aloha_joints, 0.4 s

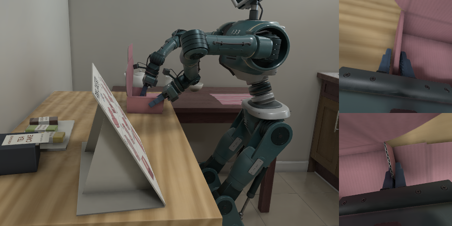R joints 88 45 -107 107 62 -65 71, 505 -184 18, 37 0 -93, 0 -100 0, 2. L joints 94 21 -124 122 21 -80 118, 465 54 47, 80 -7 -59, -10 -99 -2, 20. Torso joints 386. Base. Camera 552 1415 405, -12 -95 -28, -99 11 3
[1.645, 0.362, -2.169, 2.134, 0.367, -1.391, 2.058, 0.18, 1.539, 0.777, -1.861, 1.866, 1.080, -1.130, 1.242, 0.02, 0.386, 0.000, 0.000, 0.000]

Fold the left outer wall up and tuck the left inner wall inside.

[1.642, 0.359, -2.171, 2.124, 0.371, -1.385, 2.051, 0.13, 1.511, 0.769, -1.877, 1.843, 1.078, -1.109, 1.236, 0.00, 0.385, 0.000, 0.000, 0.000]
